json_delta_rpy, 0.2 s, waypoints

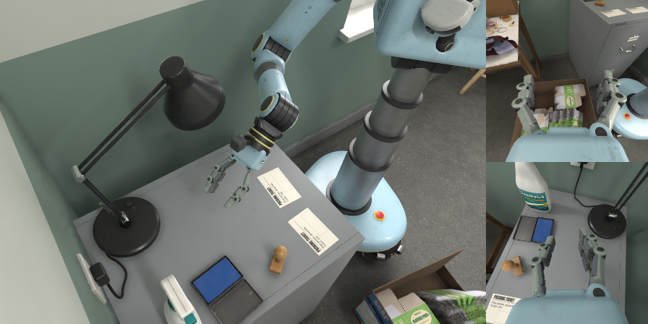R 498 -463 174, 65 -44 -62, -50 -86 8, 44. L 447 341 69, 43 -81 -40, -89 -45 -5, 104. Camera 923 -366 876, -60 -7 -79, -18 98 5

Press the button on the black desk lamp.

{"right": {"position": {"x": 3.1, "y": -46.4, "z": -30.8}, "rotation": {"roll": -1.4, "pitch": -0.4, "yaw": -5.0}}, "left": {"position": {"x": 0.0, "y": -0.2, "z": 0.1}}}
